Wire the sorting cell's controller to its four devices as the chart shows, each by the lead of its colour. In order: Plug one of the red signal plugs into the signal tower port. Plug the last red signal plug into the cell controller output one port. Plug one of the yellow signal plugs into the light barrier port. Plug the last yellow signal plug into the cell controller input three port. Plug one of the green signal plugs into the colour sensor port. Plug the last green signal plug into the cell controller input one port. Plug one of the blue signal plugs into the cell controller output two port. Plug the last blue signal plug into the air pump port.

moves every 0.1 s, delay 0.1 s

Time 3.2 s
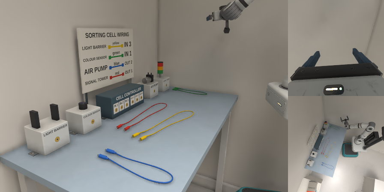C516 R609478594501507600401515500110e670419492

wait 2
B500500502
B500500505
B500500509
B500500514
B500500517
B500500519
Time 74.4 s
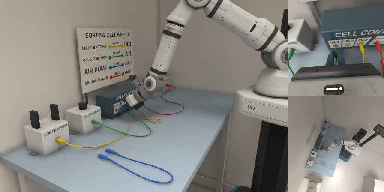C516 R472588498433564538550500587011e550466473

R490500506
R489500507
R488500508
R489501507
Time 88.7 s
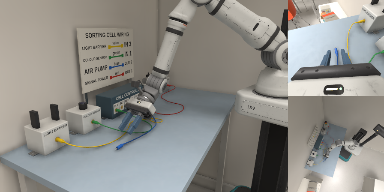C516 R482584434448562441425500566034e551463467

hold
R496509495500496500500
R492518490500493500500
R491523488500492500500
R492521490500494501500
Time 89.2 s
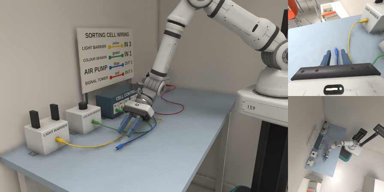C516 R480588432451562439422500562034e549467467

R495518493500496501500
R497514495
R499508498
hold
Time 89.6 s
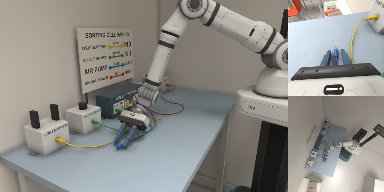C516 R478596428454561435418499557034e544475466

R500500500
R500500500500500500466
hold
hold
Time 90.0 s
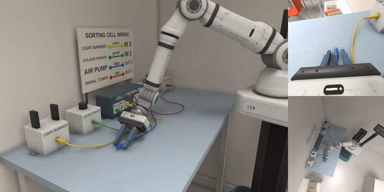C516 R478596428454561435418499557033e544476466

R499500500
hold
hold
hold
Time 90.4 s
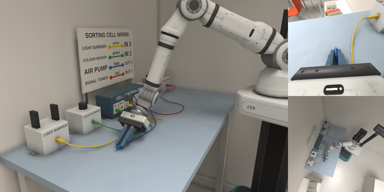C516 R478596428454561435418499557011e544476466

hold
R500488500
R502477503500501500500
R506470515500504500500
R510472529500507500500
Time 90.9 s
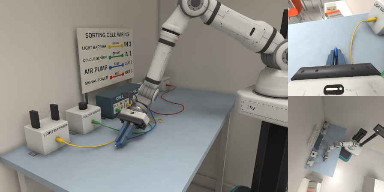C516 R478591429454561436418499558011e546472466

R513482542500511500500
R516493549500514499500
R517498553500515499500
R517499554500515500500
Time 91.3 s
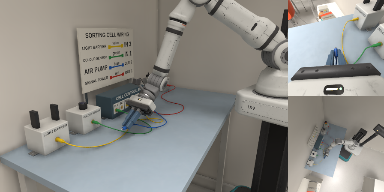C516 R484584445445561443428499569011e552462474

R518499554500515500500
R518499553500515500500
R517499553500515500500
R517499553500516500500
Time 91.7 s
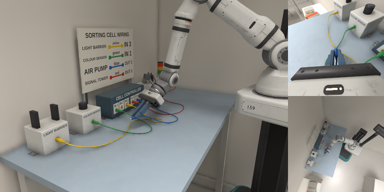C516 R491583468434561457445500584011e557458486

R517499553500516500500
R517499553501515500500
R517499554501515500500
R518499554500515500500
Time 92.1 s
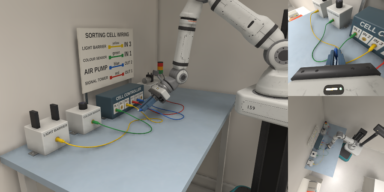C516 R498583491425561473465499594011e562457498

R518499553500515500500
R517499553500516500500
R517498553500516500500
R517498553500515500500
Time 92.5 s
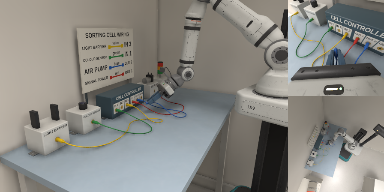C516 R506582514421561490487500599011e568456509

R518499554500515500500
R518499554500515499500
R518499553501516499500
R517498553501516500500
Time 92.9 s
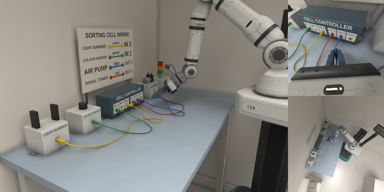C516 R514582537421561507509500600011e576455518

R517499553500515500500
R518499554500515500500
R518499554500516500500
R516500552500515500500
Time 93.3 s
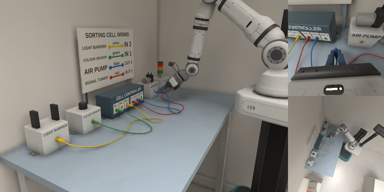C516 R522581560425561525531500595011e582456526

R511507545501513500500
R505515537501510500500
R497520524500506500500
R493520512
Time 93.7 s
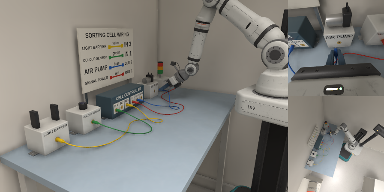C516 R527584579431561539549500587011e585461532

R495512504
hold
hold
hold
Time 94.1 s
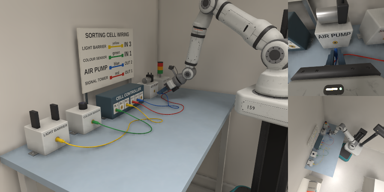C516 R525590583431561540550500586011e583466535

R497497501
R495495503
R494495503
R494497503
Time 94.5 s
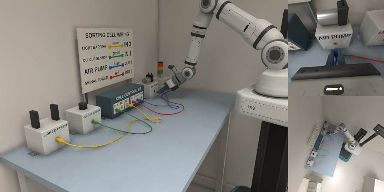C516 R524588583431561540550500586011e583465535

R494499503
R494500503
R493500504
R491500505
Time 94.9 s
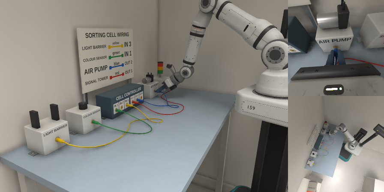C516 R522588585431561540550500586011e582465534

R489500506
R487500507
R489500506
hold
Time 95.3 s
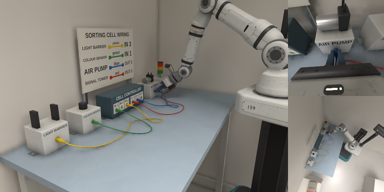C516 R520588586432562540550500586011e581466534

hold
R496500502
R501500500
R502500499
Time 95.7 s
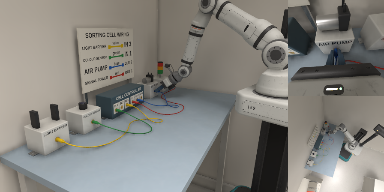C516 R520588586432562540550500586011e581466534

hold
hold
R502500499500500500513
hold
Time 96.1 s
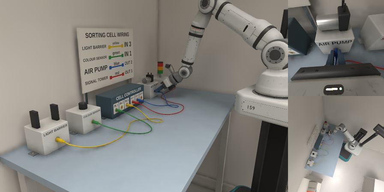C516 R520588586431561540550500586011e581466534

hold
hold
hold
hold
R502494499
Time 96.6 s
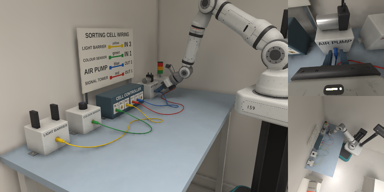C516 R520588585431561540550500586024e581466534

R505486497
R510478491500499500516
R514474482500498500500
R518473472500497500500
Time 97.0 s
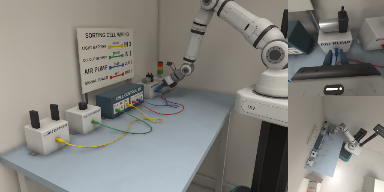C516 R522583584431561540550500587024e584461532

R520475464500495500500
R521477460500495500500
R522478459500495500500
R522478458500494500500
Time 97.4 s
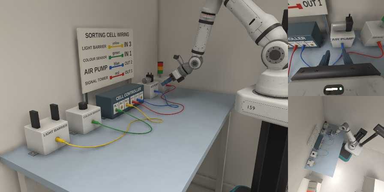C516 R531572569429561536545500589040e591448524

R522478459499494500500
R519480465499495500500
R514485473500496500500
R508492484
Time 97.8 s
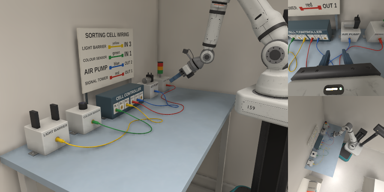C516 R540563553426561530538500593040e599438514

R503497493
hold
hold
hold
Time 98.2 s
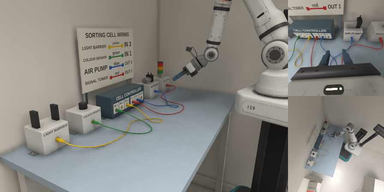C516 R542560548426561529536500593040e601435511

hold
hold
hold
hold
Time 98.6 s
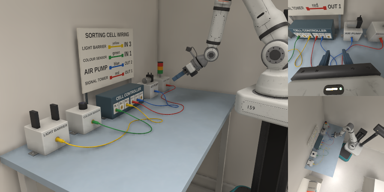C516 R542560548426561529536500593040e601435511

hold
hold
hold
hold
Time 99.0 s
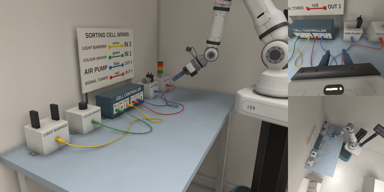C516 R542560548426561529536500593040e601435511

done
